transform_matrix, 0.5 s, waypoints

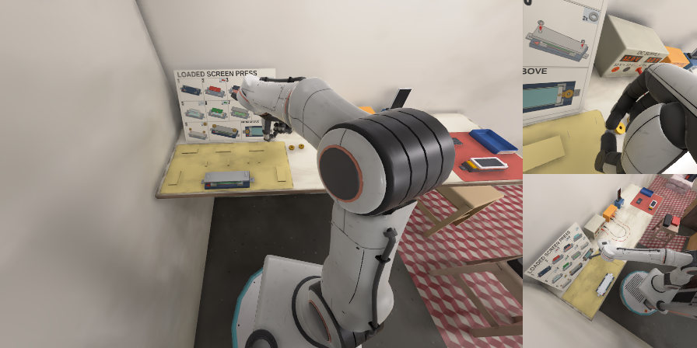R 634 230 83, 1 0 -100, 84 -55 1, 0, tips 24 51 154, 26 80 157, 9 63 93, -14 60 83, -31 58 75. Base. Camera 16 172 588, 62 12 -78, 18 -98 0
matrix: 0.548 0.836 0.013 0.634 0.837 -0.548 -0.003 0.230 0.005 0.012 -1.000 0.083; gripper: 0.000; thumb: 0.024 0.051 0.154; index: 0.026 0.080 0.157; middle: 0.009 0.063 0.093; ring: -0.014 0.060 0.083; little: -0.031 0.058 0.075
base: 0.000 0.000 0.000

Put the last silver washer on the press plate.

matrix: 0.312 0.950 0.004 0.486 0.950 -0.312 0.005 0.368 0.006 0.002 -1.000 0.082; thumb: 0.024 0.055 0.153; index: 0.027 0.077 0.156; little: -0.030 0.058 0.076
